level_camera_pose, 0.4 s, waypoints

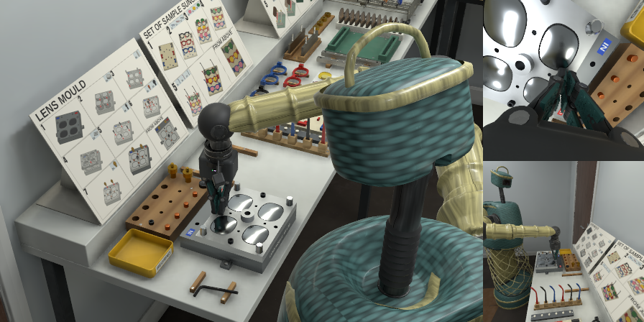R -57 1039 1254, 0 100 0, -97 0 26, 3. Base. Camera 1115, 0 59 81, 100 1 0
R486760564500600500403500526003 B500500500

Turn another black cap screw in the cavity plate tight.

R486760564500600500453500588000
